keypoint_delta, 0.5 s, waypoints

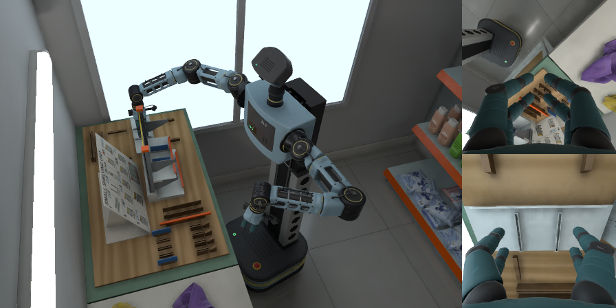R -438 1530 1621, 0 100 0, 28 0 -96, 103, tips 18 -60 131, 19 59 131, -19 60 131, -19 -59 131. L 104 1361 900, -11 99 6, -49 0 -87, 15, tips 19 15 131, 19 -16 131, -19 -15 131, -19 16 131. Base. Camera 1611, 2 73 68, 100 -2 0

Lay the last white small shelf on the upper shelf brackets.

R500537500498500504501500496t500500500i500500500m500500500r500500500 L499500500499500496503500504t500500499i500500499m500499500r500500500 B500500500
